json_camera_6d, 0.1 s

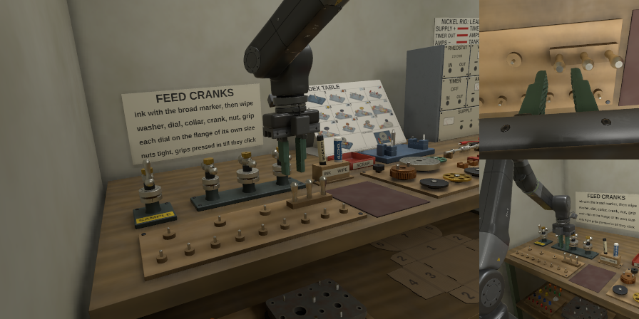R 116 18 644, 8 97 23, 93 -16 34, 27. Camera 1129, -8 -97 -22
{"arm": {"position": [0.116, 0.018, 0.644], "rotation": [-0.368, -0.183, 0.912, 0.926, -0.159, 0.342], "gripper": 0.027}}

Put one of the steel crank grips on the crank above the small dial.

{"arm": {"position": [0.117, 0.026, 0.647], "rotation": [-0.365, -0.184, 0.913, 0.927, -0.158, 0.339], "gripper": 0.027}}
